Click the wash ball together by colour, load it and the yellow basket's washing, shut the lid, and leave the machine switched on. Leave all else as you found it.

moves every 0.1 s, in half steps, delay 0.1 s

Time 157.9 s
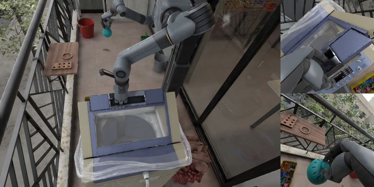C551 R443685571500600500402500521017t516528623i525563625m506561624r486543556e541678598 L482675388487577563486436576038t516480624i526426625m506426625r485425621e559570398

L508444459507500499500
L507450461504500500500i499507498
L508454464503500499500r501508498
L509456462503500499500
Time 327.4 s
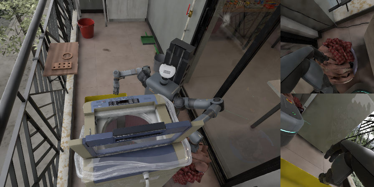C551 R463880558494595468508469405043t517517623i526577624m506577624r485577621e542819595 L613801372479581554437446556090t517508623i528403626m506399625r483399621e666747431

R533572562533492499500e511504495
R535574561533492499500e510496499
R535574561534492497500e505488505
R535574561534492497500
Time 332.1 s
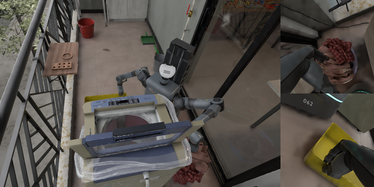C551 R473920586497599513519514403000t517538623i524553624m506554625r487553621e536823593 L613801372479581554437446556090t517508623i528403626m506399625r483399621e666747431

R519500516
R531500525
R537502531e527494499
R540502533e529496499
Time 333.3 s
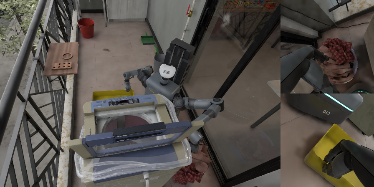C551 R495920605496599513520513403000t517539623i524554624m506553624r487552621e549818593 L613801372479581554437446556090t517508623i528403626m506399625r483399621e666747431

R542506534
R543506536
R543506536
R543508536e511502493
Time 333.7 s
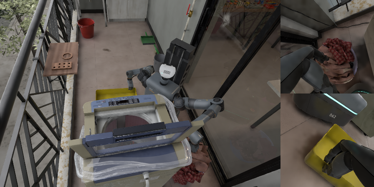C551 R505920613496599513520513403000t517539623i524554624m506553624r487552621e552816593 L613801372479581554437446556090t517508623i528403626m506399625r483399621e666747431

R545508536e509504494
R544508534502498499500e507502496
R544508534
R537510530
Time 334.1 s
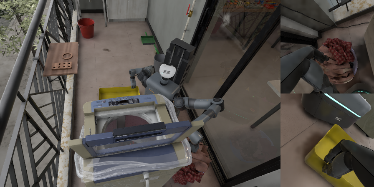C551 R514920620496599513521514403000t517539623i524554624m506553624r487552621e555816592 L613801372479581554437446556090t517508623i528403626m506399625r483399621e666746431

R526510520
R515508510
hold
R502510501
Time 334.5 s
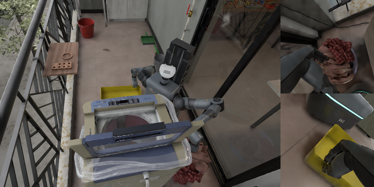C551 R517920623496599513521514403000t517539623i524554624m506553624r487552621e555815592 L613801372479581554437446556090t517508623i528403626m506399625r483399621e666747431

hold
Rt502511496i500495498m500496498
Rt501504499i500498499m500499499r500499500
R502508501t500499500i500501500m500501500r500501500
Rt500499500i500501500r500502500
Rt500498500i500502500m500502500r500503500
Rt500498500i500502500m500503500r500503500
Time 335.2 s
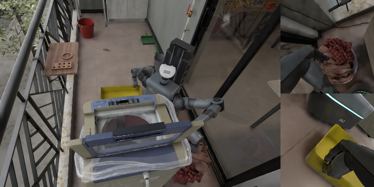C551 R518921623496599514521514403001t516537624i524555624m506554624r487552621e555816592 L613801372479581554437446556090t517508623i528403626m506399625r483399621e666747431

Rt500494500i501506500m500508500r499507500
Rt500489500i501512500m500513500r499510500
Rt500485500i502516501m500514500r499514500
Rt500482500i502519501m500515501r499516500
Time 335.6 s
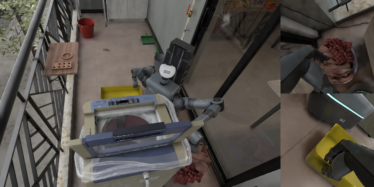C551 R518921623496599514521514403017t516529624i525564624m506564624r486561621e555816592 L613801372479581554437446556090t517508623i528403626m506399625r483399621e666747431

Rt500481500i502519501m500517501r498519500
Rt500486500m500516500
Rr499512500
hold
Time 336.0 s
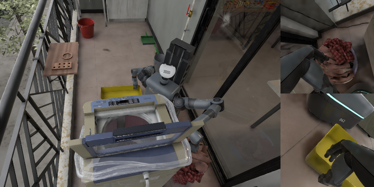C551 R517921623496599514521514403057t516510624i527584625m506583625r484581621e555816592 L613801372479581554437446556090t517508623i528403626m506399625r483399621e666747431

hold
hold
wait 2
R500496500
R500478500
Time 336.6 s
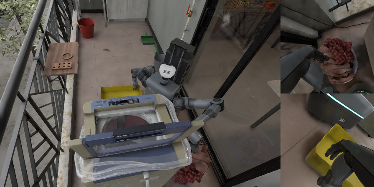C551 R517921623496599514521514403061t516508624i527585625m506586624r484586621e555816592 L613801372479581554437446556090t517508623i528403626m506399625r483399621e666747431

R500460500
R500448500e531490492
R502444499e537508478
R506440498e540512473
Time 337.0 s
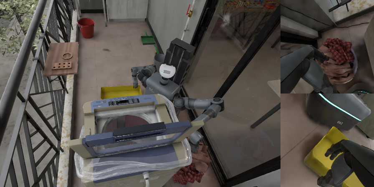C551 R517914623496599514521514403061t516508624i527585625m506586624r484586621e559813592 L613801372479581554437447556090t517508623i528403626m506399625r483399621e666747431

R510436497e538512471
R517428495e541510466
R521422492e540508464
R519436493e530508471
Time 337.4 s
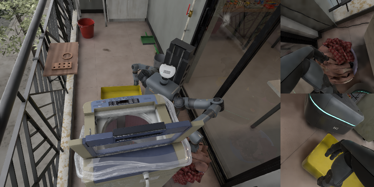C551 R520897622496599514521515403061t516508624i527585625m506586624r484586621e571815583 L613801372479581554437447556090t517508623i528403626m506399625r483399621e666747431

R513454494e518506481
R505476497e508502492
R502492499e502500499
hold
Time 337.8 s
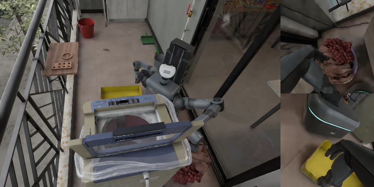C551 R522888621496599514521514403061t516508624i527585625m506586624r484586621e573816580 L613801372479581554437447556090t517508623i528403626m506399625r483399621e666747431

hold
hold
R500498500 L500496500
R500490500e498490501 L500488500e500486500
R500478500e498478501 L500480500e500476500
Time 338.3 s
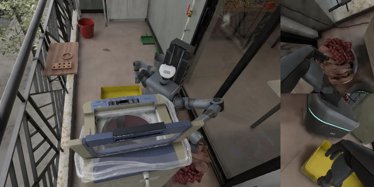C551 R523888621496599514521514403061t516508624i527585625m506586624r484586621e573815580 L613800372479581554437446556090t517508623i528403626m506399625r483399621e666746431

R500472500e498470501 L500472500e500468500
R500466500e498464501 L500464500e500464500
R500458500e500458500 L500456500e500460500
R500450500e502456501 L500450500e500458500
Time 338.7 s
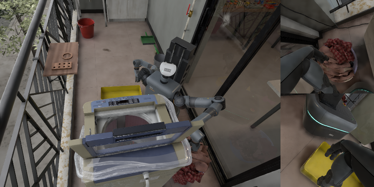C551 R523881621496599514521514403061t516508624i527585625m506586624r484586621e573807580 L613793372479581554437446556090t517508623i528403626m506399625r483399621e666738431

R500448500e502456501 L500450500e500460500
R500456500e500458500 L500456500e500460500
R500462500e498460501 L500462500e500460500
R500462500e498460501 L500462500e500460500
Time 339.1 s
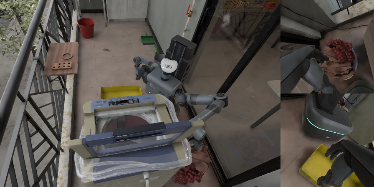C551 R523870621496599514521514403061t516508624i527585625m506586624r484586621e574797580 L613783372479581554437446556090t517508623i528403626m506399625r483399621e666729431

R500458500e500460500 L500458500e500458500
R500458500e500460500 L500458500e500458500
R499460498e498460501 L500460500e500458500
R500460500e498458501 L500460500e500458500
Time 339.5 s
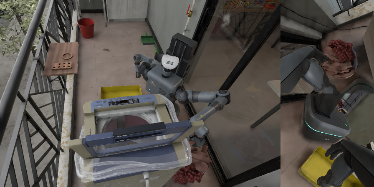C551 R523861621496599514521514403061t516508624i527585625m506586624r484586621e574788580 L613773372479581554437446556090t517508623i528403626m506399625r483399621e666720431

R500456500e501456502 L500456500e500458500
R500458500e501458502 L500458500e500460500
R500462500e498462501 L500462500e500460500
R500462500e498462501 L500462500e500458500
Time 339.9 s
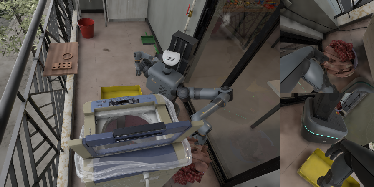C551 R523852621496599514521514403061t516508624i527585625m506586624r484586621e574779580 L613764372479581554437446556090t517508623i528403626m506399625r483399621e666711431

R500458500e498460501 L500460500e500458500
R500456500e500458500 L500456500e500458500
R500460500e498458501 L500460500e500458500
R500458500e501456502 L500458500e500458500
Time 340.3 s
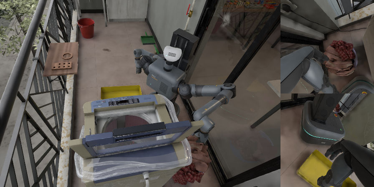C551 R523842621496599514521514403061t516508624i527585625m506586624r484586621e574770580 L613755372479581554437446556090t517508623i528403626m506399625r483399621e666702431

R500460500e498460501 L500460500e500460500
R500458500e500458500 L500456500e500458500
R500460500e498458501 L500458500e500458500
R500458500e498458501 L500460500e500458500
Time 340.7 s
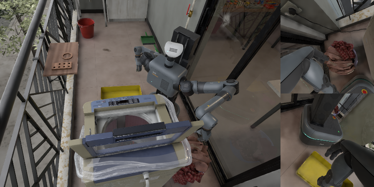C551 R523833621496599514521514403061t516508624i527585625m506586624r484586621e574761580 L613746372479581554437446556090t517508623i528403626m506399625r483399621e666692431

R500456500e500458500 L500458500e500458500
R500456500e500458500 L500456500e500458500
R500458500e498458501 L500458500e500458500
R500460500e498458501 L500460500e500456500
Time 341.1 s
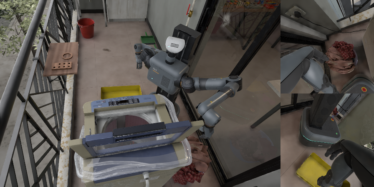C551 R523825621496599514521514403061t516508624i527585625m506586624r484586621e574754580 L613738372479581554437446556090t517508623i528403626m506399625r483399621e666686431

R500466500e498460501 L498464501e500456500
R500474500e496466501 L500472500e500460500
R500482500e498478501 L500482500e500474500
R500488500e500488500 L500490500e500488500
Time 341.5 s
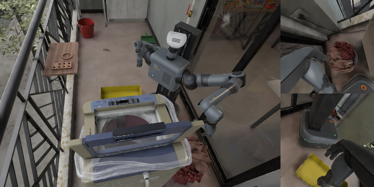C551 R523818621496599514521514403061t516508624i527585625m506586624r484586621e573745580 L613730372479581554437447556090t517508623i528403626m506399625r483399621e666676431

hold
hold
hold
hold
R500498500 L500496500
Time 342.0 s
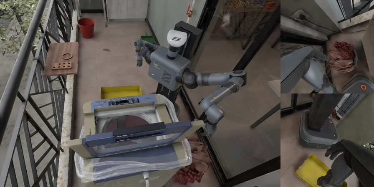C551 R523816621496599514521514403061t516508624i527585625m506586624r484586621e573744580 L613729372479581554437446556090t517508623i528403626m506399625r483399621e666675431

R500492500e500494500 L500490500e500492500
R500484500e500484500 L500484500e500484500
R500476500e500476500 L500476500e500476500
R500468500e498468501 L500468500e500468500
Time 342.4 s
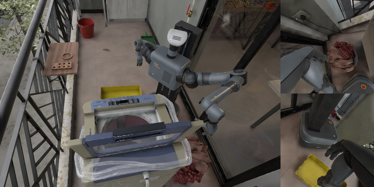C551 R523813621496599514521514403061t516508624i527585625m506586624r484586621e573740580 L613726372479581554437446556090t517508623i528403626m506399625r483399621e666672431

R500460500e498460501 L500460500e500460500
R500454500e501454502 L500454500e500456500
R500448500e502454501 L500448500e500458500
R500448500e502456501 L500450500e500458500
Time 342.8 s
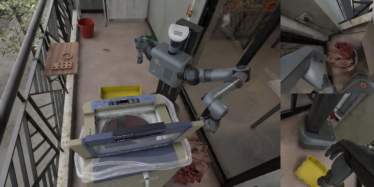C551 R523805621496599514521514403061t516508624i527585625m506586624r484586621e573734580 L613717372479581554437446556090t517508623i528403626m506399625r483399621e666665431

R500456500e500458500 L500456500e500458500
R500458500e498458501 L500456500e500458500
R500458500e498458501 L500456500e500458500
R500456500e501458502 L500458500e500458500
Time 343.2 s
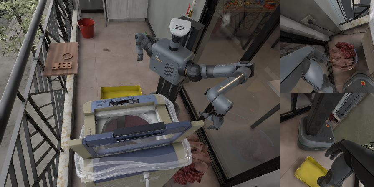C551 R523793621496599514521514403061t516508624i527585625m506586624r484586621e574721580 L613706372479581554437446556090t517508623i528403626m506399625r483399621e666653431

R500460500e500460500 L500460500e500460500
R500460500e498460501 L500458500e500460500
R500460500e498458501 L500460500e500458500
R500458500e498456501 L500460500e500456500
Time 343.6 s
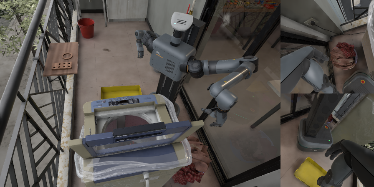C551 R523785621496599514521514403061t516508624i527585625m506586624r484586621e574715580 L613698372479581554437446556090t517508623i528403626m506399625r483399621e666647431

R500456500e500456500 L500456500e500456500
R500458500e498458501 L498458501e500456500
R500458500e498458501 L498458501e500456500
R500456500e501456502 L500456500e500456500
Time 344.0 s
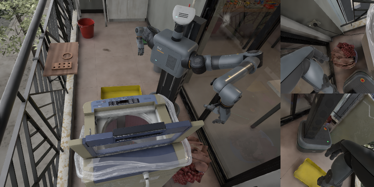C551 R523776621496599514521514403061t516508624i527585625m506586624r484586621e574705580 L613688372479581554437446556090t517508623i528403626m506399625r483399621e666637431

R500456500e501456502 L500456500e500458500
R500456500e500458500 L500456500e500458500
R500458500e498460501 L500458500e500458500
R500458500e498458501 L500458500e500458500
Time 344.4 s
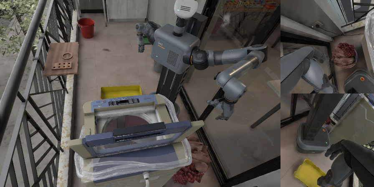C551 R523766621496599514521514403061t516508624i527585625m506586624r484586621e574696580 L613679372479581554437446556090t517508623i528403626m506399625r483399621e666628431

R500458500e498458501 L500458500e500458500
R500456500e498456501 L500456500e500456500
R500456500e500456500 L500456500e500456500
R500458500e500456500 L500458500e500456500
